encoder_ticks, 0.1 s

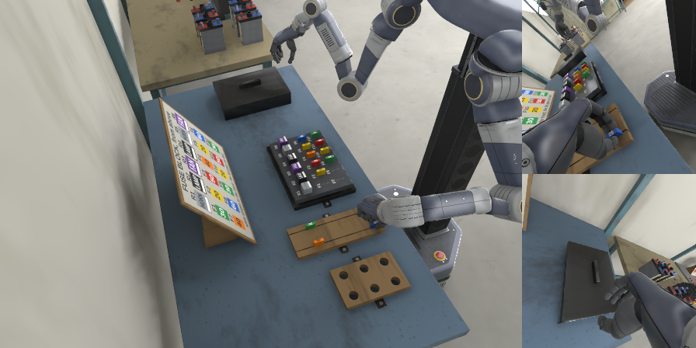R joints 19 27 29 117 -3 -105 -17, 383 -450 168, 0 1 -100, 83 -56 0, 30, tips 15 25 124, 21 69 125, 4 69 125, -12 70 122, -28 72 109. L joints 84 41 -81 96 78 -96 -81, 359 263 43, 0 0 -100, -1 100 0, 10, tips 15 -34 124, 24 -59 126, 6 -59 125, -10 -40 66, -21 -40 59. Torso joints 589. Base. Camera 785 795 993, -13 -65 -75, -95 29 -8
2262,2353,2379,3383,2009,852,1854,30,15,25,124,21,69,125,4,69,125,-12,70,122,-28,72,109,3004,2513,1127,3138,2941,954,1124,10,15,-34,124,24,-59,126,6,-59,125,-10,-40,66,-21,-40,59,589,0,0,2048

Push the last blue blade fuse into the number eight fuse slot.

2262,2353,2379,3383,2009,853,1855,30,15,24,124,21,70,126,4,70,125,-12,70,122,-28,72,109,3008,2507,1121,3132,2933,958,1116,2,15,-38,124,24,-54,126,6,-54,125,-10,-40,66,-21,-40,59,589,0,0,2048
